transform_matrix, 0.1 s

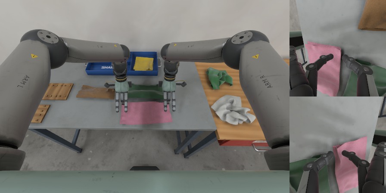R 551 -136 38, -32 0 -95, -95 -1 32, 21, tips 0 -20 145, 23 101 131, 0 18 147, -23 102 130. L 547 126 36, -32 0 -95, 95 1 -32, 22, tips 0 21 145, 23 -102 129, 0 -19 147, -23 -100 131. Base. Head 0 54. Camera 130 0 669, 58 0 -82, 0 -100 0
right matrix: 0.011 -0.949 -0.316 0.551 -1.000 -0.010 -0.003 -0.136 0.000 0.316 -0.949 0.038; gripper: 0.021; thumb: 0.000 -0.020 0.145; index: 0.023 0.101 0.131; middle: 0.000 0.018 0.147; ring: -0.023 0.102 0.130
left matrix: -0.010 0.949 -0.317 0.547 1.000 0.010 -0.004 0.126 -0.001 -0.317 -0.949 0.036; gripper: 0.022; thumb: 0.000 0.021 0.145; index: 0.023 -0.102 0.129; middle: 0.000 -0.019 0.147; ring: -0.023 -0.100 0.131
base: 0.000 0.000 0.000
head: -0.001 0.949

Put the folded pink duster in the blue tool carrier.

right matrix: 0.011 -0.960 -0.280 0.551 -1.000 -0.011 -0.003 -0.136 0.000 0.280 -0.960 0.052; gripper: 0.025; thumb: 0.000 -0.022 0.145; index: 0.023 0.104 0.128; middle: 0.000 0.021 0.147; ring: -0.023 0.103 0.129
left matrix: -0.010 0.960 -0.279 0.548 1.000 0.009 -0.004 0.127 -0.002 -0.279 -0.960 0.051; gripper: 0.027; thumb: 0.000 0.024 0.145; middle: 0.000 -0.022 0.147; ring: -0.023 -0.103 0.128
head: -0.003 0.949
